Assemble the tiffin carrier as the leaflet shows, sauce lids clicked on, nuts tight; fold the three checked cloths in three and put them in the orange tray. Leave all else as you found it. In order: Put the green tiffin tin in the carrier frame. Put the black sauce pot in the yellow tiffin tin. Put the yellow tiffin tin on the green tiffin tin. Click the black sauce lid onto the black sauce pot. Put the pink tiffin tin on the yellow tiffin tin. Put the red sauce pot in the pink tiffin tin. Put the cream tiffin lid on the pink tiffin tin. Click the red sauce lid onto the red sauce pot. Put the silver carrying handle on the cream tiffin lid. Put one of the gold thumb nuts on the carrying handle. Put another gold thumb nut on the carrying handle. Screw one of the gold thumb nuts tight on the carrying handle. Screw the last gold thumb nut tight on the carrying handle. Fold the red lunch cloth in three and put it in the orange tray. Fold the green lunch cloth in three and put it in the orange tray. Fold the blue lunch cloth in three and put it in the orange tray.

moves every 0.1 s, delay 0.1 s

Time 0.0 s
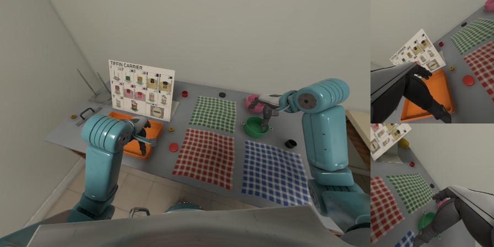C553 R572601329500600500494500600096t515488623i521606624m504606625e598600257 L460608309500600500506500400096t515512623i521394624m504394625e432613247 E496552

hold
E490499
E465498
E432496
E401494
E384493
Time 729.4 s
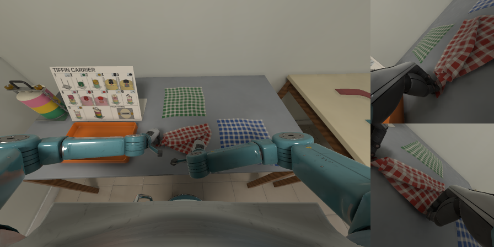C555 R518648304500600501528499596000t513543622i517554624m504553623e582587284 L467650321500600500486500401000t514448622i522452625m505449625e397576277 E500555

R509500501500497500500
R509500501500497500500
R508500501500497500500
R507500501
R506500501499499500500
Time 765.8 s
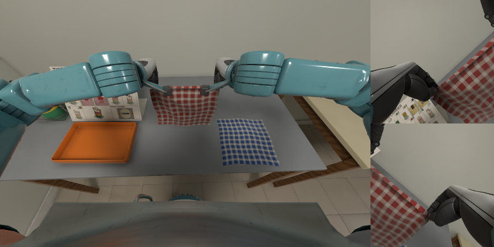C555 R532571338500594534501466594000t513543622i517554624m504554623e605542293 L477571339500594534500534406000t515454622i520446625m505449623e405551295 E500555

hold
hold
hold
hold
hold
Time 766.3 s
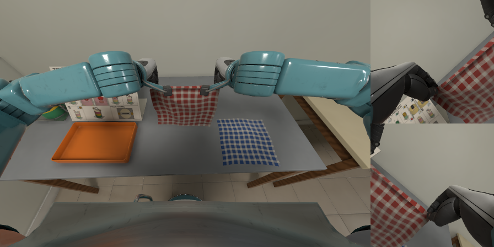C555 R532571338500594534501466594000t513543622i517554624m504554623e605542293 L477571339500594534500534406000t515454622i520446625m505449623e405551295 E500555

hold
hold
hold
hold
hold
hold
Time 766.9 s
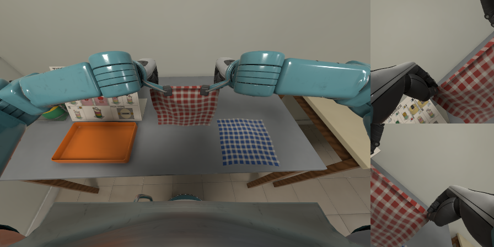C555 R532571338500594534501466594000t513543622i517554624m504554623e605542293 L477571339500594534500534406000t515454622i520446625m505449623e405551295 E500555

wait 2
B500501500
B499506500
B497514500
B496523499
B494531499
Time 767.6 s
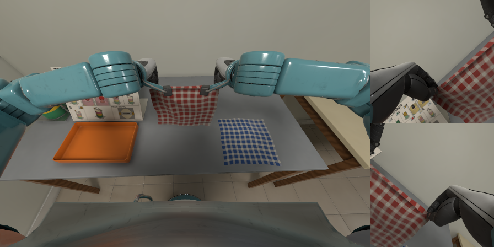C555 R531571338500594534501466594000t513543622i517554624m504554623e603542293 L476571338500594533500533406000t515454622i520446625m505449623e404551294 E500555

B493539499
B492546499
B491552499
B489557499
B488561499
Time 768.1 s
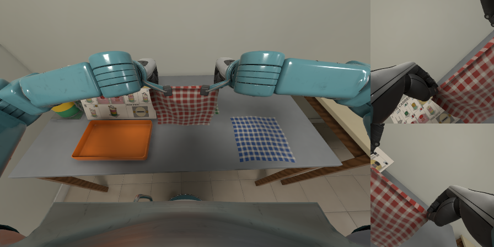C555 R521567336499594534500466594000t513543622i517554624m504553623e594539292 L466568336500594534500534406000t515454622i520446625m505449623e394547292 E500555

B488564499
B488567499
B488567499
B488567499
B489565499
